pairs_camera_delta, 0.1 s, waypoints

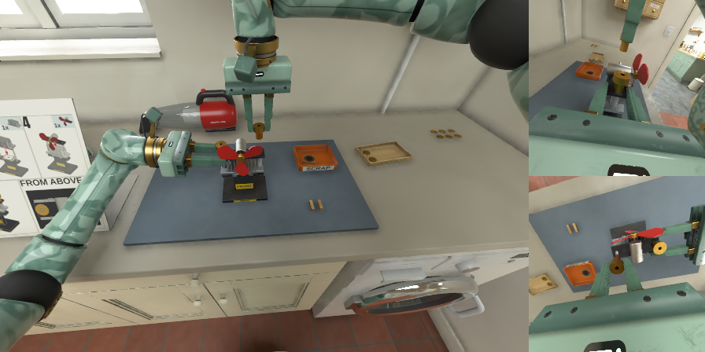R -11 -107 413, 1 70 72, -100 7 -5, 24. L -101 -48 464, 99 3 16, 9 71 -70, 32. Base. Head -5 46. Camera 1353, 0 -70 -72

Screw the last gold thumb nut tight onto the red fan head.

R: position x=+0 y=+3 z=+2 rotation rx=+0.1 ry=+0.0 rz=+0.0 grip=-24 | L: position x=-1 y=-1 z=-1 rotation rx=-0.1 ry=-0.1 rz=+0.1 grip=-32 | base forward=+0 left=+0 turn_left=+0.0 | head pan=+0.3 tilt=-0.1
